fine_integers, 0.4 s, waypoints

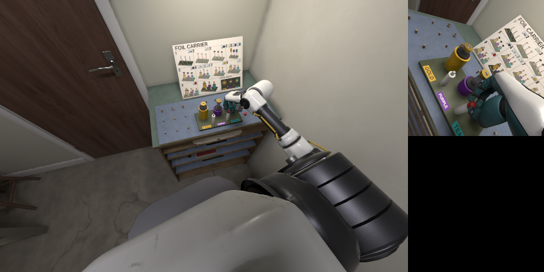R 455 -370 106, 6 -2 -100, 94 34 5, 6, tips 15 36 124, 24 58 126, 4 55 125, -10 43 56, -22 41 51. Base. Camera 57 -35 672, 47 -22 -86, -42 -91 0
45465,-37029,10553,17714,25171,220,556,1490,3572,12369,2407,5772,12576,427,5484,12482,-1038,4273,5600,-2194,4143,5098,0,0,0

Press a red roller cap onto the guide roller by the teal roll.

45485,-38671,14944,17693,25146,221,1757,1484,2847,12414,2411,6512,12567,439,6344,12517,-1043,4279,5728,-2070,3964,5273,-6,-17,4
